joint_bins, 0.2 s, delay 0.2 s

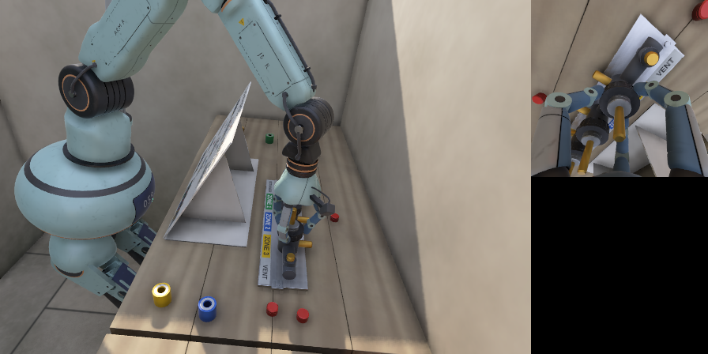R joints 22 28 101 6 42 150, 443 -190 67, 0 0 -100, -100 -7 0, 51, tips 0 -33 146, 31 13 146, -26 22 146. Torso joints 234. Base. Camera 370 -713 521, 1 85 -53, 100 4 8

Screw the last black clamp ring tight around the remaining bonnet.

128 128 127 128 129 127 92 128 119 130 141 130 131 119 141 132 128 128 128 128
